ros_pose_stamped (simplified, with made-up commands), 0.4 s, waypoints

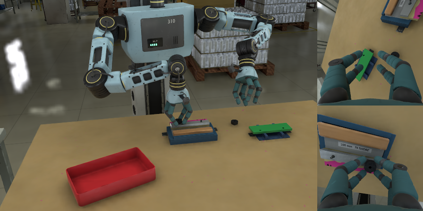R 408 -52 843, -1 0 -100, 1 -100 0, 16, tips 18 -16 131, 19 17 131, -19 16 131, -19 -17 131. L 464 212 897, 55 -30 -78, -83 -24 -50, 33, tips 19 24 131, 19 -24 131, -19 -24 131, -19 24 131. Base. Camera 1438 -458 1412, -87 28 -42, 32 94 -5
right_pose: {position: {x: 0.4077, y: -0.0524, z: 0.8425}, orientation: {x: -1.000, y: -0.007, z: 0.004, w: 0.001}}
right_gripper: {position: 0.0163}
right_thumb: {thumb_x: 0.0185, thumb_y: -0.0159, thumb_z: 0.1312}
right_index: {index_x: 0.0186, index_y: 0.0166, index_z: 0.1313}
right_middle: {middle_x: -0.0186, middle_y: 0.0162, middle_z: 0.1312}
right_ring: {ring_x: -0.0186, ring_y: -0.0165, ring_z: 0.1312}
left_pose: {position: {x: 0.4644, y: 0.2122, z: 0.8972}, orientation: {x: -0.716, y: 0.614, z: -0.324, w: 0.071}}
left_gripper: {position: 0.0325}
left_thumb: {thumb_x: 0.0186, thumb_y: 0.0243, thumb_z: 0.1311}
left_index: {index_x: 0.0186, index_y: -0.0244, index_z: 0.1313}
left_middle: {middle_x: -0.0186, middle_y: -0.0242, middle_z: 0.1311}
left_ring: {ring_x: -0.0186, ring_y: 0.0239, ring_z: 0.1311}
base: {forward: 0.0000, left: 0.0000, turn_left: 0.000}

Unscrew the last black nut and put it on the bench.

right_pose: {position: {x: 0.4070, y: -0.0521, z: 0.8426}, orientation: {x: -0.999, y: 0.051, z: 0.004, w: 0.001}}
right_gripper: {position: 0.0136}
right_thumb: {thumb_x: 0.0185, thumb_y: -0.0134, thumb_z: 0.1312}
right_index: {index_x: 0.0186, index_y: 0.0135, index_z: 0.1313}
right_middle: {middle_x: -0.0186, middle_y: 0.0136, middle_z: 0.1313}
right_ring: {ring_x: -0.0186, ring_y: -0.0140, ring_z: 0.1312}
left_pose: {position: {x: 0.4643, y: 0.2120, z: 0.8970}, orientation: {x: -0.716, y: 0.614, z: -0.324, w: 0.071}}
left_gripper: {position: 0.0320}
left_thumb: {thumb_x: 0.0186, thumb_y: 0.0244, thumb_z: 0.1308}
left_index: {index_x: 0.0186, index_y: -0.0245, index_z: 0.1312}
left_middle: {middle_x: -0.0186, middle_y: -0.0247, middle_z: 0.1313}
left_ring: {ring_x: -0.0186, ring_y: 0.0236, ring_z: 0.1308}
base: {forward: 0.0007, left: -0.0004, turn_left: 0.000}
